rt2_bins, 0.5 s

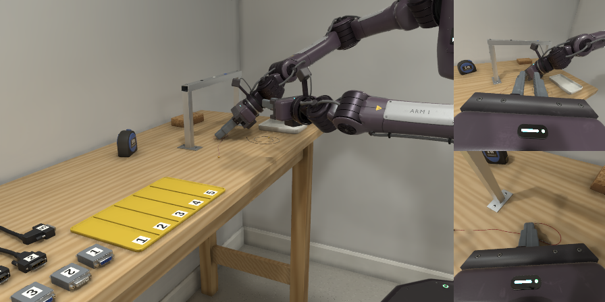R 645 -409 15, 76 -13 -64, -17 -99 0, 0. L 554 -211 146, 26 -97 -4, -97 -26 0, 17. Camera 968 864 384, -25 -92 -31, -96 27 -3

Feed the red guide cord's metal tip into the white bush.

0 125 131 149 128 128 128 255 128 128 128 128 128 128 216
